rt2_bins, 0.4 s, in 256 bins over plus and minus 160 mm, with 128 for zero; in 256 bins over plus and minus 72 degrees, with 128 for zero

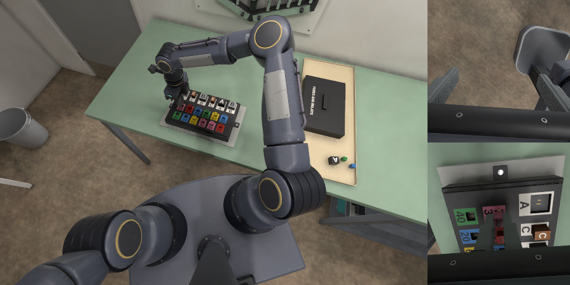R 529 -5 80, 0 0 -100, 83 -55 0, 11. L 172 461 356, 0 0 -100, 10 -99 0, 110. Base. Head -15 66. Camera 29 -14 744, 39 -11 -91, -26 -97 0

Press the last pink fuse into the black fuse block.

0 128 127 125 128 128 127 255 128 128 128 128 128 128 0 128 128 128 128 128
